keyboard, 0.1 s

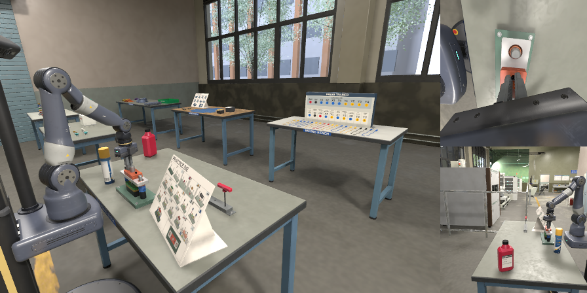R -488 434 1138, 1 100 1, 44 -2 90, 8. Base. Camera 580, -1 29 96, 100 4 0

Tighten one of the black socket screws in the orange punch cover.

> e12 x8
